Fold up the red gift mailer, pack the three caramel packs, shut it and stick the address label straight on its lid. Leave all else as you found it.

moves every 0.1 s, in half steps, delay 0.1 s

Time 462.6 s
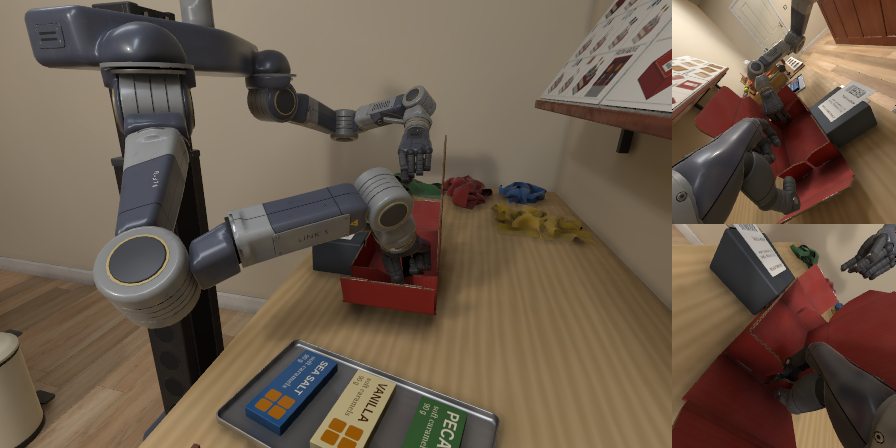C520 R530586397521598494527500596000t515538624i524550624m507550624r490543556l478541551e447549343 L541553468498598482526518595031t516484607i516422607m506456574r490460566l479461560e504526557

hold
hold
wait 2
L501502497
hold
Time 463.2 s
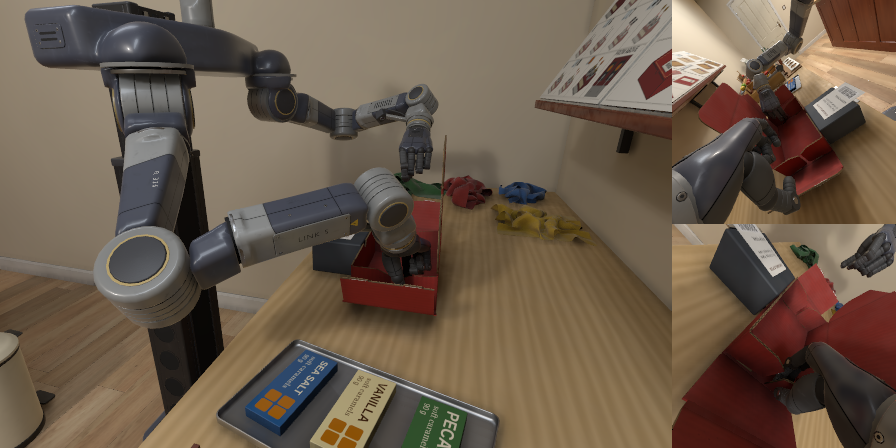C520 R530586397521598494527500596000t515538624i524550624m507550624r490543556l478541551e447549343 L541553471496599484527517595031t516484607i516422607m506456574r490460566l479461560e504526558

L502502499
hold
hold
hold
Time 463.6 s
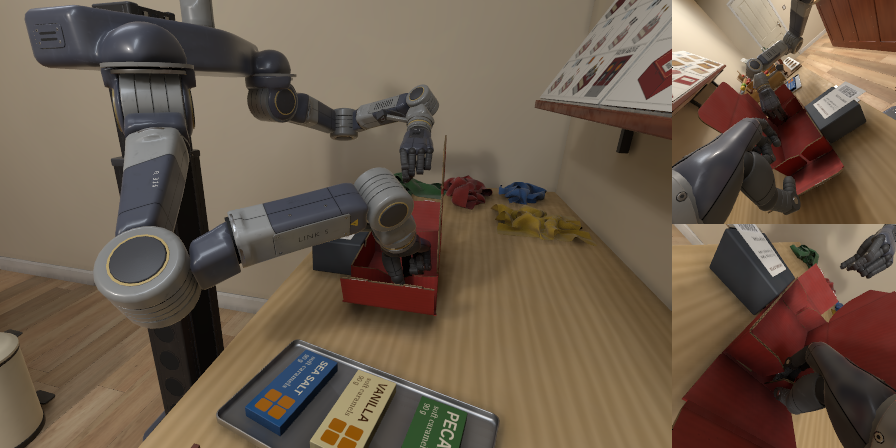C520 R530586397521598494527500596000t515538624i524550624m507550624r490543556l478541551e447549343 L541553471496599484527517595031t516484607i516422607m506456574r490460566l479461560e504526558

Lt500501501i500499503
Lt501504507i500493510m500499511
Lt502513514i502483516m499486534
Lt498522515i505477513m499463547
Lt498521509i507482507m500443538
Lt499514502i506493502m501455518
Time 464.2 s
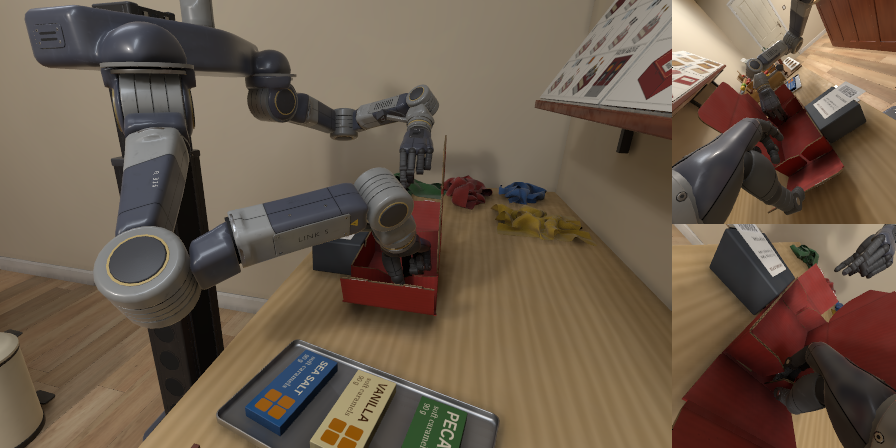C520 R530586397521598494527500596000t515538624i524550624m507550624r490543556l478541551e447549343 L541553471496599483527517595069t516502624i519400624m505435616r490460566l479461560e504526558

Lt500506499i504497500m501473502
Lt500503499m501488499
hold
hold
